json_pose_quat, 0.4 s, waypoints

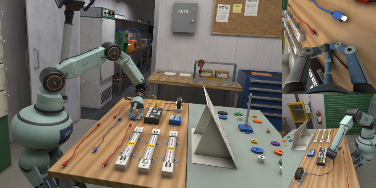R 393 232 13, -2 -74 -67, 1 67 -74, 9, tips 0 -12 146, 13 3 145, -12 3 145. Base. Camera 754 -1245 561, -21 95 -25, 97 23 5
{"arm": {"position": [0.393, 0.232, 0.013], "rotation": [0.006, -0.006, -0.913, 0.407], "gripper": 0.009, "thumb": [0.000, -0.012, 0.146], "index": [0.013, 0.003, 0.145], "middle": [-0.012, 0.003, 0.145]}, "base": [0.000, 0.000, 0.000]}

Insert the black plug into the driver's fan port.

{"arm": {"position": [0.393, 0.231, 0.022], "rotation": [0.005, -0.007, -0.915, 0.403], "gripper": 0.000, "thumb": [0.000, 0.002, 0.138], "index": [-0.006, -0.003, 0.135], "middle": [0.006, -0.003, 0.135]}}
